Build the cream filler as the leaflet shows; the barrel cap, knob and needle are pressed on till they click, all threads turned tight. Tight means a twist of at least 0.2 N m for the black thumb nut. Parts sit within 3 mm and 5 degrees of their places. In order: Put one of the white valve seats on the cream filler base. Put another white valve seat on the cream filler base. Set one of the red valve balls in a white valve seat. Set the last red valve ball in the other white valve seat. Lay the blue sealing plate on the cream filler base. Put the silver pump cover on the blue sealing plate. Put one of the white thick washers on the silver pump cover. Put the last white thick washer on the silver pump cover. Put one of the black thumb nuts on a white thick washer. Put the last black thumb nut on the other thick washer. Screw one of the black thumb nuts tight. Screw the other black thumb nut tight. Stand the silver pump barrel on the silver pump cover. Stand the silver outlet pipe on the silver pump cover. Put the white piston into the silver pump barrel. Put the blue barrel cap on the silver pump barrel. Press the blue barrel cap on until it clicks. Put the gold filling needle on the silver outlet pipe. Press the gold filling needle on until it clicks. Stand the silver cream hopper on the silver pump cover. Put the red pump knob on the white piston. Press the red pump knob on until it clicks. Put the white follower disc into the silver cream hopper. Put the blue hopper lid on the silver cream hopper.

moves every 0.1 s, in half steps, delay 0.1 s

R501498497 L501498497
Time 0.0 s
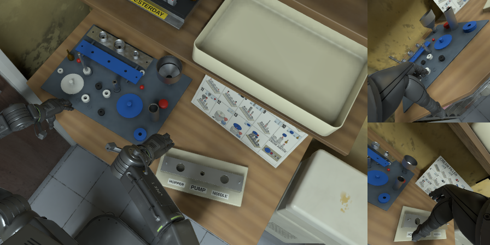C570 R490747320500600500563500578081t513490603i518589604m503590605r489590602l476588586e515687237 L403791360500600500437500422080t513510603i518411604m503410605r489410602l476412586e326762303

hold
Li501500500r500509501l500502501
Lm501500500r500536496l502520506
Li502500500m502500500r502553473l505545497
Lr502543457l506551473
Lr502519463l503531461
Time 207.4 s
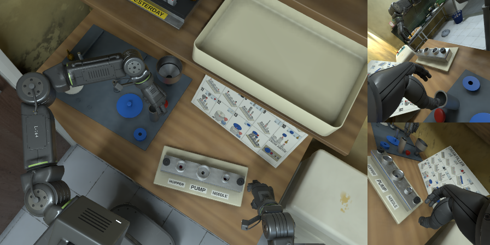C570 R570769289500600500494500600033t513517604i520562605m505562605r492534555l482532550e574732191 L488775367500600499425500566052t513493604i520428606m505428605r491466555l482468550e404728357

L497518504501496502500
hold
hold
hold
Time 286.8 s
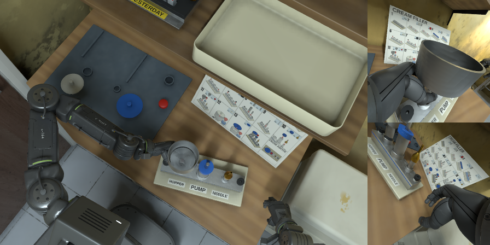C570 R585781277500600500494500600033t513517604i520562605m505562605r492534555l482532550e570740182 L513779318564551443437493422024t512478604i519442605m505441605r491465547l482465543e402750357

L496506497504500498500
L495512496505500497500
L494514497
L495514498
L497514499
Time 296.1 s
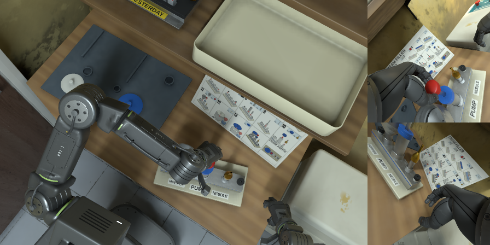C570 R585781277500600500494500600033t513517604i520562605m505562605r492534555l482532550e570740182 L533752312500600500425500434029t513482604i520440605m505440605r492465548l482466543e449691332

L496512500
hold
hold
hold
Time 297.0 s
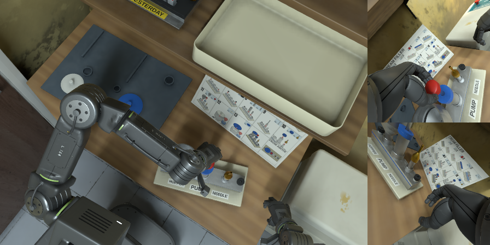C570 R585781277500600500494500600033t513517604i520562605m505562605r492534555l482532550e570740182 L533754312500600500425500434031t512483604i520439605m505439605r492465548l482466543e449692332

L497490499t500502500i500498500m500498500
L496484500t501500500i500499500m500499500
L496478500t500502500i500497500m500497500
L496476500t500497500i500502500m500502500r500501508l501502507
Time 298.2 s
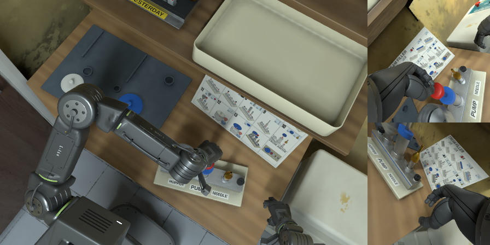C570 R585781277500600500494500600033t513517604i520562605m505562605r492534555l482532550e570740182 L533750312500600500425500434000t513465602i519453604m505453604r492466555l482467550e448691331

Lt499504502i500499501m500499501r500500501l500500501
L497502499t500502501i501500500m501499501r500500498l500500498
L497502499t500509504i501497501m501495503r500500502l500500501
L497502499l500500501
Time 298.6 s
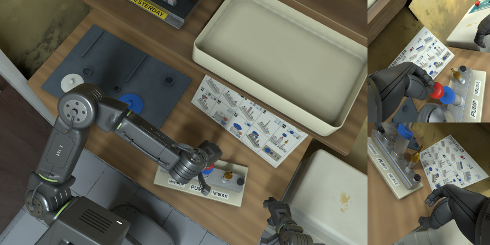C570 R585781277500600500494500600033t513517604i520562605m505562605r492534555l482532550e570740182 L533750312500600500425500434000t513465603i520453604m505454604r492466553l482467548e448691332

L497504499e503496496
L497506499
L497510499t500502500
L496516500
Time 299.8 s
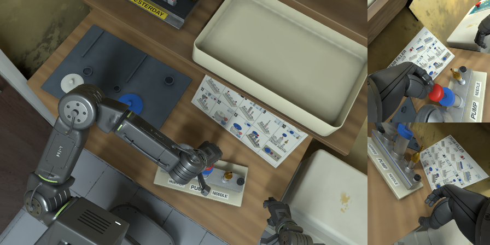C570 R585781277500600500494500600033t513517604i520562605m505562605r492534555l482532550e570739182 L534752313502600500425502434000t512457599i518455602m504459601r492466552l483467547e449691332

Lt503489495r500500498l500500498
Lt502491496i499506499m500503499r500500498l500500498
Lt501495498i499504500m500501500r500500498
Lt500499500i499503501m500500501r500500498l500499498
Lt500503501i499501501m500498501
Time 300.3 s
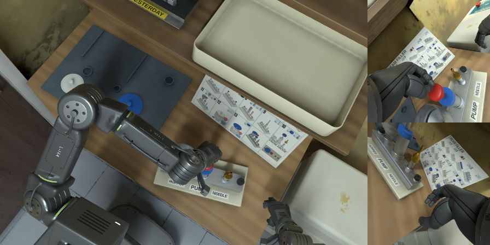C570 R585781277500600500494500600033t513517604i520562605m505562605r492534555l482532550e570739182 L534751313502600500425502434000t513458600i520455603m505458602r492466549l482467545e449691332

L495532498t500504502i500500501m500497502r500499499
Lt500505502i500499501m500496502l500499500
L493534499t500504502i500500501r499498500
Lt500501501i500501501m500498501
Lt501498499i500503500m500500501r499499499
Lt501497499l500500499
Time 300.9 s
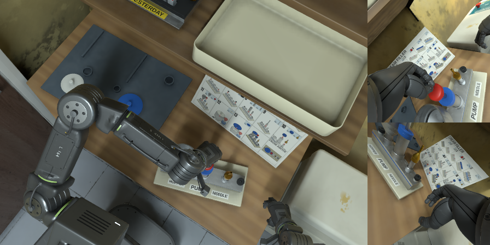C570 R585781277500600500494500600033t513517604i520562605m505562605r492534555l482532550e570739182 L534751313503600500425502434000t513459600i519455603m504458602r491464547l482465543e449691332

Li499503500
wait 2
L495526498t501498500
L495516498t501499500i500502500m500499501
L495508498
L491498500t500501501i500501501m500498501
L478488509499502503500t500503501i500500501m501497501r500500501l500500501
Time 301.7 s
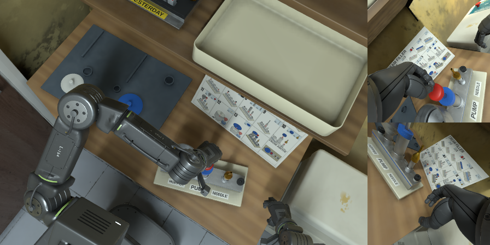C570 R585781277500600500494500600033t513517604i520562605m505562605r492534555l482532550e570739182 L534751313501600500425501434000t513460601i520454603m504458603r491464547l482465543e449691332

L459478521499504503500t499507503i500498501m501494502r501503503l500501503
L430476544500506500500t499511503i500497500m501493502r501503506l500501504e424496531
L406480561500508500500t499511503i500496501m500494502r500501506e396502543
L390490574500510500500e377514549
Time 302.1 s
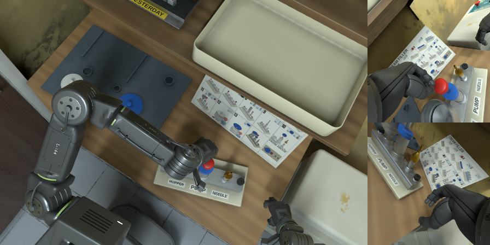C570 R585781277500600500494500600033t513517604i520562605m505562605r492534555l482532550e570740182 L527748317501600500423500436003t513468604i520451605m505452605r492467552l481466546e438691336

L385496578501512502500i500498500m500498500r500499503l501501503e370528550
L386504580501512502500t500502500e366540546
L386510580501512502500t500502500i500498500m500498500e367550539
L387516582499510503500l500500501e365560531
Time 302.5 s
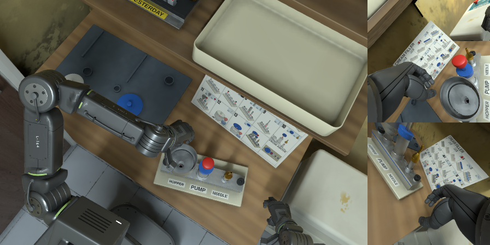C570 R585781277500600500494500600033t513517604i520562605m505562605r492534555l482532550e570740182 L508748330501600500419501441011t513473605i520449605m505449605r492466556l482467549e415696344

L387522582499510503500t500502500i500498500m500498500e367570522
L387528582499510503500e371578512
L389534581500512500500t500502500i500498500m500498500e374584501
L390540578500512500500i500499500
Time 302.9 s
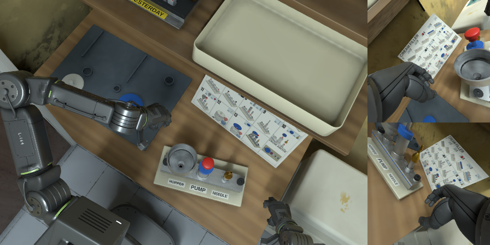C570 R585781277500600500494500600033t513517604i520562605m505562605r492534555l482532550e570740182 L490751344500600500416500446015t512475605i520447605m505447605r492466556l482467550e393708347

L392542577501512502500t500502500i500498500m500498500
L393546576501510502500i500499500
L393548576501510502500i500498500
L394548574501510502500i500499500m500499500
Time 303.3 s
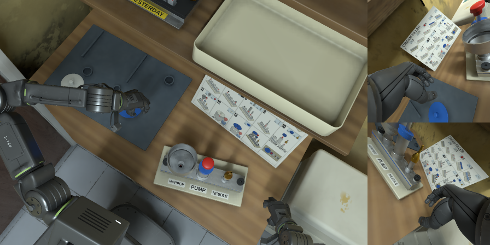C570 R585781277500600500494500600033t513517604i520562605m505562605r492534555l482532550e570740182 L475757355500600500413500452019t512476605i520445605m505445605r492466556l482467550e378720345

L393550572501512502500t500502500i500499500m500498500
L393548572501512502500i500499500
L391550571501512502500i500498500m500498500
L391548571501510502500
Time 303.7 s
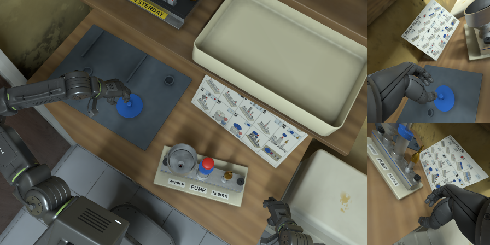C570 R585781277500600500494500600033t513517604i520562605m505562605r492534555l482532550e570740182 L455767370500600499409500458022t512478605i520443605m505443605r492466556l482467550e363738336

L391548571501510502500t500502500i500498500m500499500
L390548569501508502500i500499500m500499500
L390548569i500499500m500498500e478538466
L391548568503504501500i500499500
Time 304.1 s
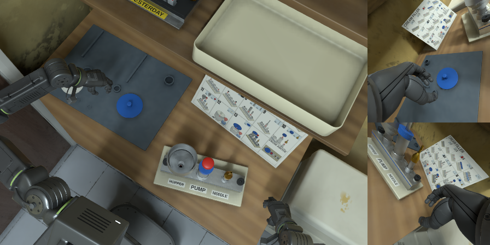C570 R585781277500600500494500600033t513517604i520562605m505562605r492534555l482532550e570740182 L437775382500600499407500463026t512480605i520441605m505442605r492466556l482467550e357745329

L391548568t501502500
L390550567i500499500
L390552567
L394552565
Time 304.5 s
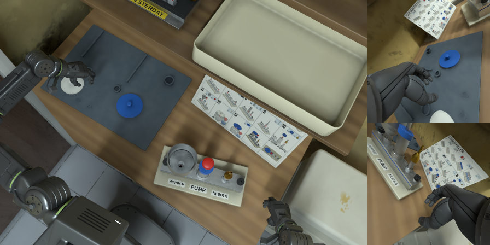C570 R585781277500600500494500600033t513517604i520562605m505562605r492534555l482532550e570740182 L419783393500600500407500464029t513481605i520440605m505440605r492466556l482467550e355749326

L402554558
L429558542
L462556522
L486540507
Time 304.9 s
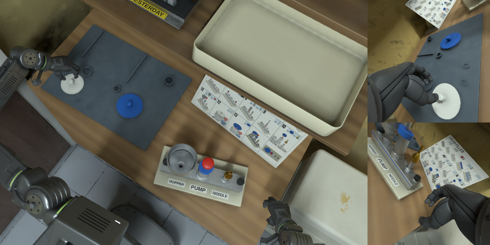C570 R585781277500600500494500600033t513517604i520562605m505562605r492534555l482532550e570740182 L404793403500600500407500464029t513482605i520440605m505440605r492466556l482467550e356748327

hold
hold
L501500497500500500500
hold
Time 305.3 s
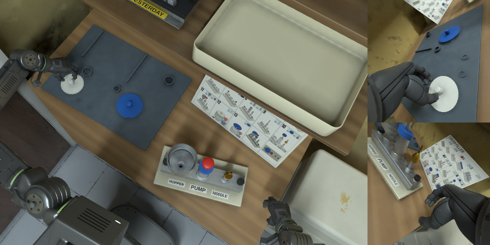C570 R585781277500600500494500600033t513517604i520562605m505562605r492534555l482532550e570740182 L403797403500600500407500464029t513482605i520440605m505440605r492466556l482467550e356747328

L499498498
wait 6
L501498497
L503498496
hold
hold
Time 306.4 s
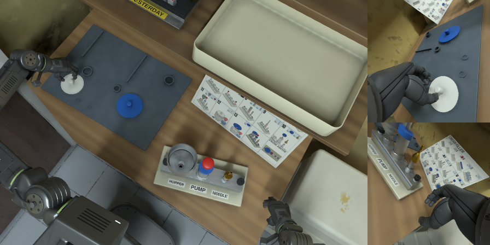C570 R585781277500600500494500600033t513517604i520562605m505562605r492534555l482532550e570740182 L403797403500600500407500464029t513482605i520440605m505440605r492466556l482467550e356747328

hold
L502514499t500499500i500501500
L504528498t500498500i500502500m500502500
L504538498t500495499r500500499
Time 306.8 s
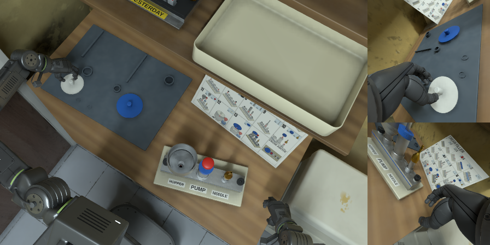C570 R585781277500600500494500600033t513517604i520562605m505562605r492534555l482532550e570740182 L403798403500600500407500464028t513481605i520441605m505440605r492466556l482467550e356747328

L501538497t500497500i500502500r499500500e502490508
L499528498t500496500i500505500m500505500
Lt500497500i500505500
Lt500496500i500505500m500505500
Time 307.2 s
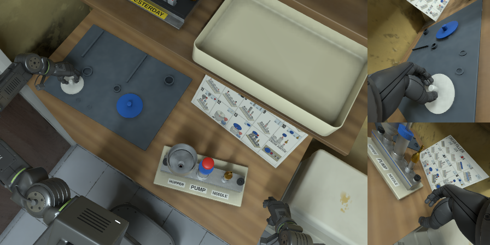C570 R585781277500600500494500600033t513517604i520562605m505562605r492534555l482532550e570739182 L404804403500600500407500464018t513476604i520446605m505445605r491466556l482467550e357746329

Lt500496500i500505500m500505500r501500500
Lt500496500i500505500m500505500
Lt499496500i500505500m500505500
Lt500498499i500501499m500501499
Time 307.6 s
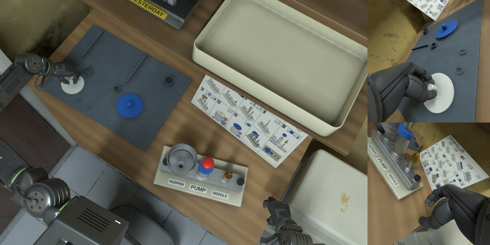C570 R585781277500600500494500600033t513517604i520562605m505562605r492534555l482532550e570739182 L404804403500600500407500464011t513474605i520450606m505450606r492466556l482467550e357746329

Lt500493498i499502499m500502499r500500499l500500499
L502486495t501488496i499504498m500504497r500500497l501500498
L509462491i499505498
L530442475500502500500t501489497i499506498m499506498l501500498
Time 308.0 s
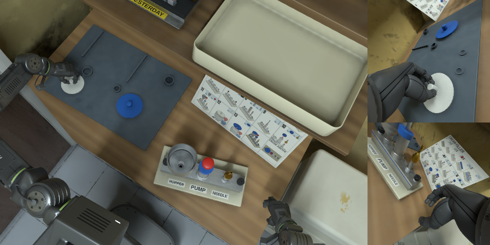C570 R585781277500600500494500600033t513517604i520562605m505562605r492534555l482532550e570739182 L404802403500600500407500464009t513472604i520451605m506450605r492466553l483467548e357746328

L559434453500504500500r500500498l500500498
L584436433500508500500r500500498l500500498
L599438423500510500500r500500498l500500498
L604438418499510498500
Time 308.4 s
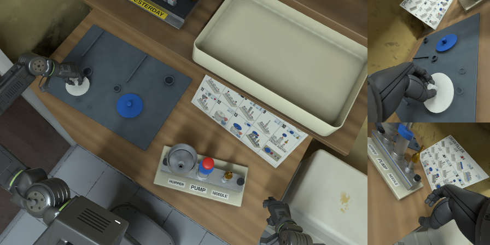C570 R585781277500600500494500600033t513517604i520562605m505562605r492534555l482532550e570739182 L416792394499600500405500468009t513472604i520451605m504450605r492466551l482467546e355747326

L606438417499510498500r500500498l500500498
L603438416499510498500
L603436416499510498500r499500498l500499498
L602436415499510498500
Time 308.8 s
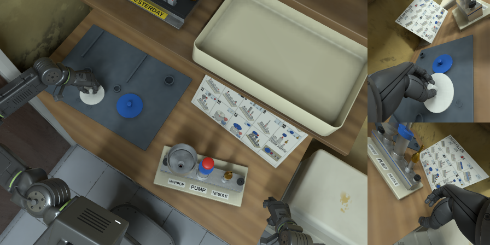C570 R585781277500600500494500600033t513517604i520562605m505562605r492534555l482532550e570739182 L433781381500600500404500473008t513472604i520451605m504450605r492466549l482467544e356745327

L602434415499510498500
L600434416499510498500r500499499l500499499
L600432416499510498500
L599434414499512498500
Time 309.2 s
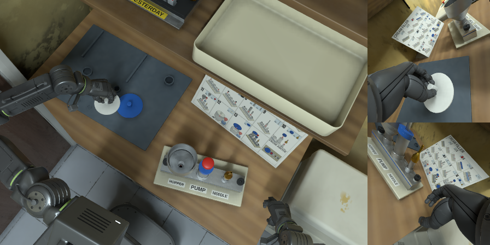C570 R585781277500600500494500600033t513517604i520562605m505562605r492534555l482532550e570739182 L450771367500600501402500478008t513472604i520451605m504450605r492466548l482465543e361740333

L601436413497512499500e559442552
L601442413497510499500e569438554
L603448412500510500500m500506497r500499499e579426551
L605454411500510500500e590428550
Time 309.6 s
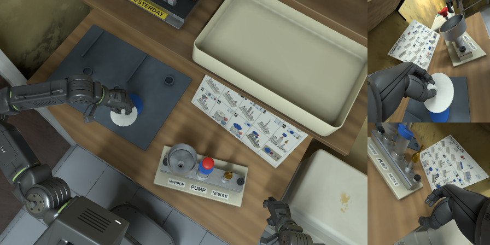C570 R585781277500600500494500600033t513517604i520562605m505562605r492534555l482532550e570740182 L467761353500600500401500484008t513472604i520451605m504450605r492465547l482465543e372731342

L607460412499510498500e600426544
L609464411499510498500
L611468410499510498500
L611472410499510498500
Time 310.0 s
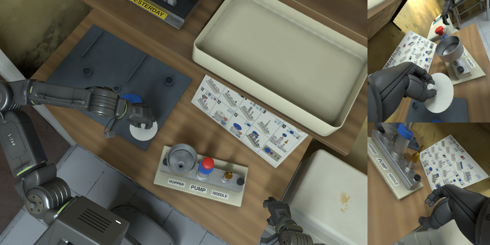C570 R585781277500600500494500600033t513517604i520562605m505562605r492534555l482532550e570740182 L486754339499600501401499490008t513472604i520451605m504451605r492465547l482465542e389718349

L614476411499510498500e632434514
L614482411499510498500e635438503
L612486412499510498500e637444494
L594498426499508498500e617462490
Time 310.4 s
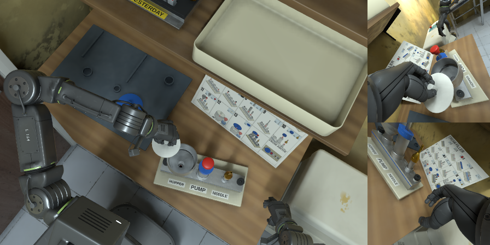C570 R585781277500600500494500600033t513517604i520562605m505562605r492534555l482532550e570740182 L502751326499600500400499495008t513472604i520451605m504451605r492465547l482465542e406710351

L565518448499506498500
L533526473
L511522490
L501510497
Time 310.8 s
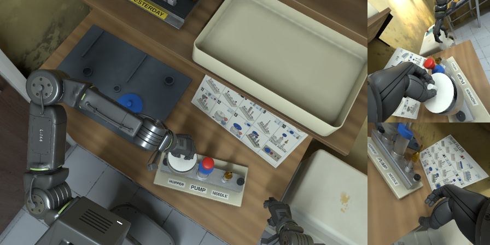C570 R585781277500600500494500600033t513517604i520562605m505562605r492534555l482532550e570739182 L513754317499600500400499498008t513472604i520451605m504451605r492465547l482465542e422705350

hold
hold
hold
hold
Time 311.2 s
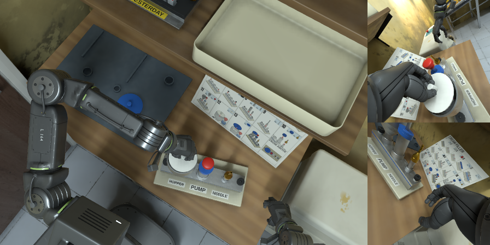C570 R585781277500600500494500600033t513517604i520562605m505562605r492534555l482532550e570739182 L514755317499600500400499498008t513472604i520451605m504451605r492465547l482465542e423706350

hold
L494498501
L493498504
hold
Lt500489496r500499500
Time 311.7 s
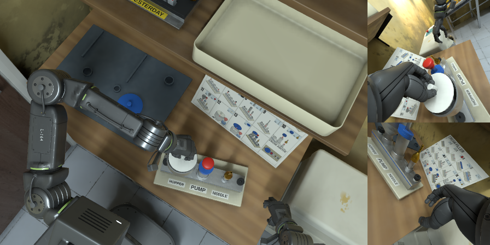C570 R585781277500600500494500600033t513517604i520562605m505562605r492534555l482532550e570739182 L513755317500600500400500498008t513472604i520451605m504451605r492465547l482465542e422706350

L497500499
hold
hold
hold
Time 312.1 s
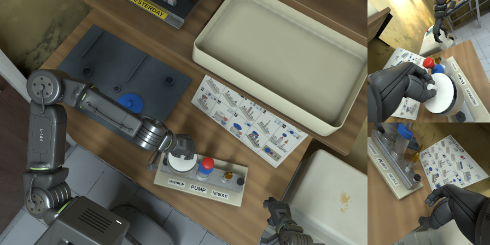C570 R585781277500600500494500600033t513517604i520562605m505562605r492534555l482532550e570739182 L513755317500600500400500498008t513472604i520451605m504451605r492464547l482465542e422706350

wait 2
L496506500497500499500
L496512500496500500500
L496514500
L496516502
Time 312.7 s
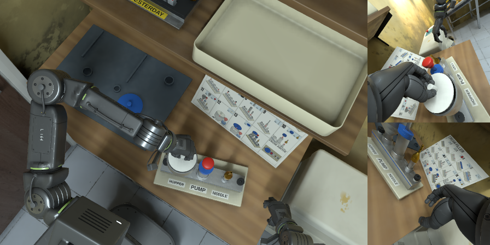C570 R585781277500600500494500600033t513517604i520562605m505562605r492534555l482532550e570739182 L513756318499600498400499498008t513472604i520451605m504451605r492464547l482465542e422707351

L497520499
L497526499
L497534499
L497540499
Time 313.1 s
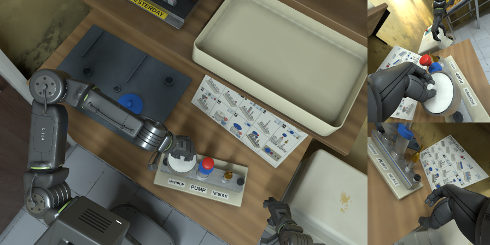C570 R585781277500600500494500600033t513517604i520562605m505562605r492534555l482532550e570739182 L513760318499600498400499498008t513472604i520451605m504451605r492464547l482465542e423709352

L497540499e509512504
L497534499
L497522499
hold
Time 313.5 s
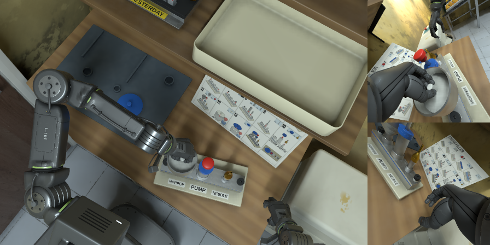C570 R585781277500600500494500600033t513517604i520562605m505562605r492534555l482532550e570740182 L513767318499600498400499498008t513472604i520451605m504451605r492464547l482465542e424711352

hold
hold
hold
Lt500494499i499503499m500503499
L496496500t500499500i500500501m500501500
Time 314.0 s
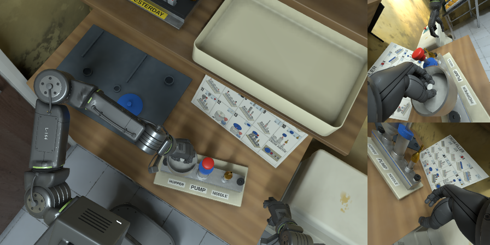C570 R585781277500600500494500600033t513517604i520562605m505562605r492534555l482532550e570740182 L513767318499600498400499498008t513472604i520451605m504451605r492464547l482465542e424711353

Lt500501500i500499500m500499500
L496494500t500501500i500498500m500498500
Lt500502499i500498499m500498499
L497492499t500502500i500497500m500497500
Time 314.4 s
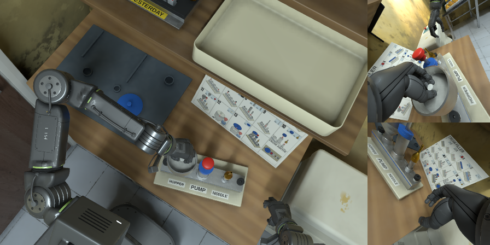C570 R585781277500600500494500600033t513517604i520562605m505562605r492534555l482532550e570740182 L513767318499600498400499498012t512474605i520450605m504449605r492464547l482465542e424711353

L496472500500502500500t500506500i500493500m500494500r500501503l500501501
L490450507500504500500t500502500i500496500m500497500l500501504
L469440535500512500500t500504500i500495500m501495500r500502506
L446444565502522499500t500502500i500498500m501497500r500500503l501501505
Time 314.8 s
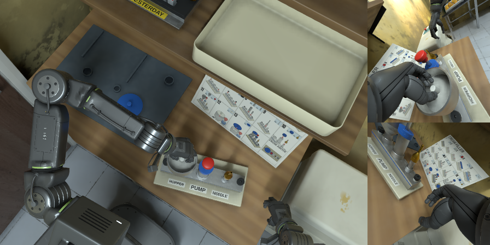C570 R585781277500600500494500600033t513517604i520562605m505562605r492534555l482532550e570740182 L513762318499600498400499499021t512478604i520444605m505444605r492465550l482466545e420710352

L427466588502528499500t500503500i500497500r500500503
L417492600501532497500m500498500r500500502l500501503e399556510
L417522600502532499500
L421546596502532499500t500501500i500499500r500500501l500500501
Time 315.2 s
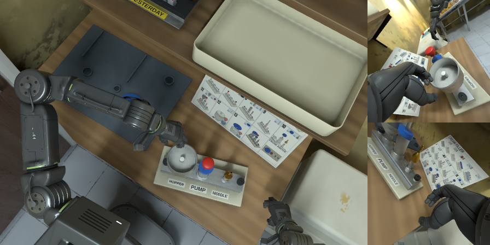C570 R585781277500600500494500600033t513517604i520562605m505562605r492534555l482532550e570739182 L501757333500600499401500515027t512481604i520441605m505440605r492466554l482467549e404718354

L424562592502530499500r500500501
L426570591502524499500t500501500i500499500m500499500
L427572588502516499500r500501501
L425572589t500501500i500499500
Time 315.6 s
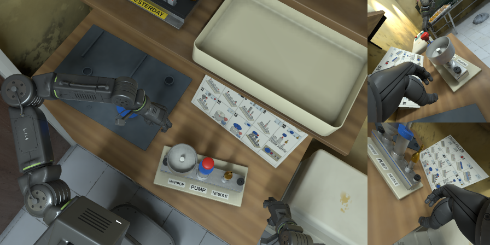C570 R585781277500600500494500600033t513517604i520562605m505562605r492534555l482532550e570739182 L489767348501600499405501530029t512481604i520440605m505439605r492466555l482467550e392730354

L425570589e451538485
L423566590t500501500m500499500e458528484
L422564588
L420562589
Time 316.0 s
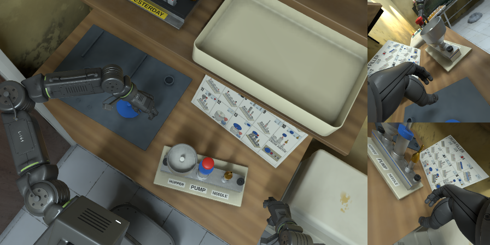C570 R585781277500600500494500600033t513517604i520562605m505562605r492534555l482532550e570740182 L478777362501600499405501533030t512482604i520439605m505439605r492466555l482467550e386734352

L421564587
L427564581
L446562556
L468558530
